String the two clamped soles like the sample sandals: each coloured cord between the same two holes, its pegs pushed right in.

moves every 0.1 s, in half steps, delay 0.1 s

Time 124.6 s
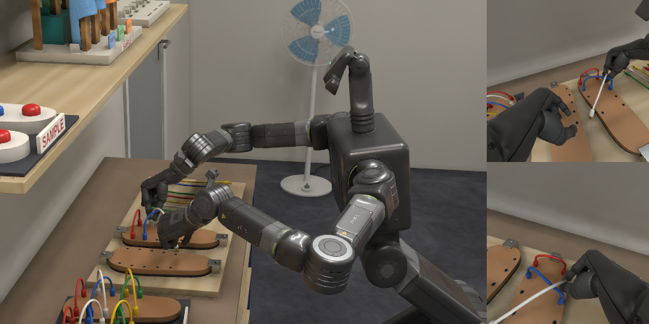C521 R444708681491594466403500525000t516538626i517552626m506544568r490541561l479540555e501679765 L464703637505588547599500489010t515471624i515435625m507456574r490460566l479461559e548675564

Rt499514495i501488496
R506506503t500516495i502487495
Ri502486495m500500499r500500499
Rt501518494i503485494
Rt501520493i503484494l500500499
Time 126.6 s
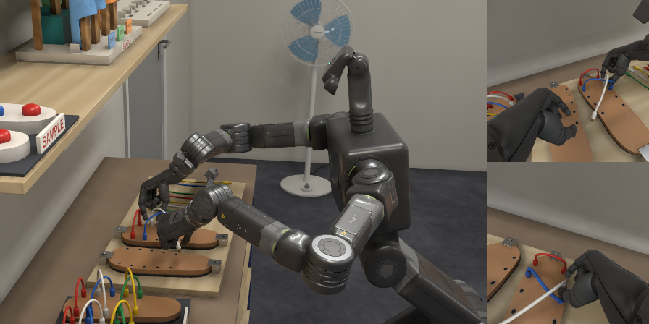C521 R444709682492594467403501525011t516528624i515565626m506543574r490540566l479539559e501679764 L464703637505588547599501489010t515471624i515435625m507456574r490460566l479461559e548675564

R505462511
R511452526498498502500t498498500
R516458543496496501500
R523480568492492501500t500502500e522502578
R529500585488488500500t501502500e535514600
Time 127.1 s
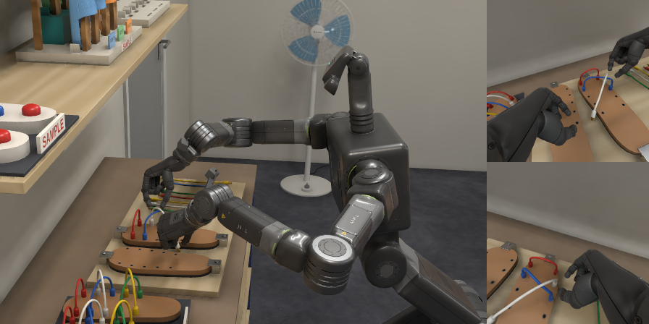C521 R446700688492593465403500523012t514527624i515565626m506543574r490540566l479539559e502677769 L464703637505588547599501489010t515471624i515435625m507456574r490460566l479461559e548675564

R534510595488488502500t501502500e550524610
R534512593488488502500e558524607 L502498502498500498500
R531510583490488503500 L501498508491496495500
R525510566492490501500 L500498518481494491500
R515506540 L497496526473490488500
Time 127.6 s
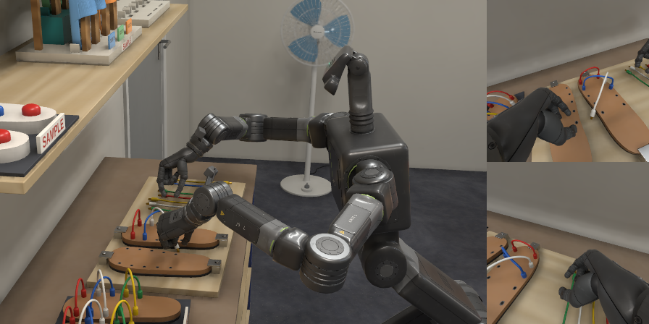C521 R455703710494589455401500512010t515529624i515565626m506543574r490540566l479539559e515681796 L464703638506590543600497491010t515471624i515435625m507456574r490460566l479461559e547675565

L496496528468488486500
L496496528466488485500e434470543
L496496528466488485500
L496496530464488485500
R502498500498500500500 L495502534464488485500
